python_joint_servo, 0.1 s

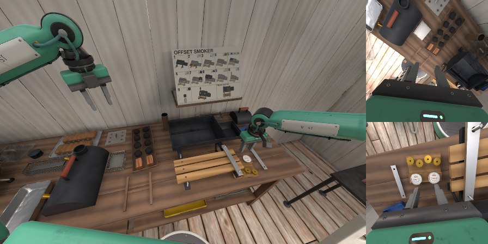R joints 104 49 -121 105 -86 69 35, 563 -281 145, -2 0 -100, -30 95 0, 40. L joints 118 64 -91 112 -69 108 -79, 478 337 437, 0 0 -100, 76 -65 -1, 42. Torso joints 637. Base. Head 6 41. Camera 139 9 676, 75 8 -66, 10 -99 0
right.servo_j([1.811, 0.861, -2.111, 1.837, -1.496, 1.198, 0.609])
right.gripper.move(0.040)
left.servo_j([2.067, 1.112, -1.590, 1.958, -1.197, 1.879, -1.376])
left.gripper.move(0.042)
torso.move(0.637)
base.move(0.000, 0.000, 0.000)
head.move(0.103, 0.715)

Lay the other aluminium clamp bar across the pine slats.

right.servo_j([1.792, 0.910, -2.139, 1.752, -1.496, 1.166, 0.496])
left.servo_j([2.068, 1.111, -1.590, 1.957, -1.196, 1.881, -1.376])
torso.move(0.636)
head.move(0.102, 0.716)
